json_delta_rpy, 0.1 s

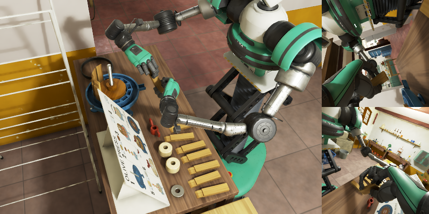R 473 -82 234, -29 28 -92, -18 92 34, 10, tips 15 34 124, 24 59 126, 6 59 125, -10 40 62, -21 39 56. L 452 -57 179, 16 -93 -33, 95 23 -19, 24, tips 16 -26 124, 24 -66 125, 7 -65 125, -10 -43 56, -22 -41 51. Base. Camera 877 710 1018, -33 -59 -74, -88 47 2

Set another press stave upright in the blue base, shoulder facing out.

{"right": {"grip": 0.00, "ring": {"ring_x": 0.1, "ring_y": -0.1, "ring_z": -1.4}}, "left": {"thumb": {"thumb_x": 0.0, "thumb_y": 3.1, "thumb_z": 0.0}, "index": {"index_x": 0.1, "index_y": -2.0, "index_z": 0.0}, "middle": {"middle_x": 0.0, "middle_y": -2.0, "middle_z": 0.0}}}
